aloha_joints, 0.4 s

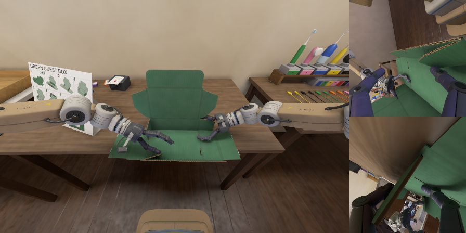R joints 93 37 -126 79 0 38 -48, 487 -116 29, 6 85 -53, -89 -19 -41, 54, tips 0 -36 146, 0 35 147. L joints 90 42 -103 105 -27 31 61, 354 46 89, -20 -84 -50, 12 49 -86, 90, tips 0 53 146, 0 -54 147. Torso joints 392. Base. Head 0 44. Camera 115 0 484, 72 0 -70, 0 -100 0
[1.575, 0.727, -1.794, 1.826, -0.467, 0.535, 1.057, 0.72, 0.000, 0.053, 0.146, 0.000, -0.054, 0.147, 1.626, 0.638, -2.195, 1.373, -0.008, 0.668, -0.832, 0.43, 0.000, -0.036, 0.146, 0.000, 0.035, 0.147, 0.392, 0.000, 0.000, 0.000, 0.002, 0.768]

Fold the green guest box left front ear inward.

[1.558, 0.715, -1.798, 1.840, -0.463, 0.525, 1.041, 0.71, 0.000, 0.053, 0.146, 0.000, -0.054, 0.147, 1.616, 0.636, -2.200, 1.374, -0.004, 0.649, -0.845, 0.46, 0.000, -0.031, 0.145, 0.000, 0.043, 0.148, 0.391, 0.000, 0.000, 0.000, 0.002, 0.767]
